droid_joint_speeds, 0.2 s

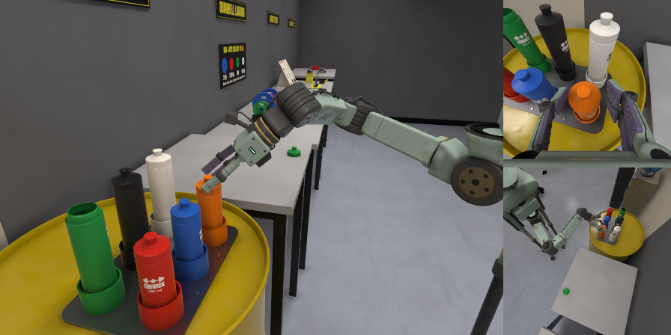R joints 26 99 -72 113 65 -76 -121, 747 322 162, 64 40 -66, 53 -85 0, 64. Torso joints 617. Base. Camera 342 811 452, 48 -79 -39, -85 -52 0

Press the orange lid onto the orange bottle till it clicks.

[0.07, -0.01, 0.02, 0.12, -0.01, -0.03, 0.06, 0.35, 0.001, 0.000, 0.000, 0.00]
